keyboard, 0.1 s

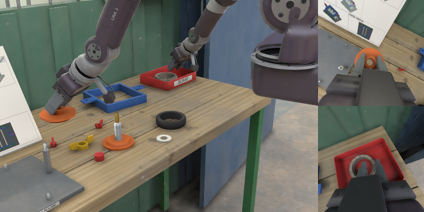R 57 448 1527, -41 71 57, 81 0 58, 27. L -273 363 896, -63 73 26, 38 0 92, 35. Base. Camera 1312, -1 38 92, 100 1 0

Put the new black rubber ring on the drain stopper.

R> r3 s20 q1 L> x10
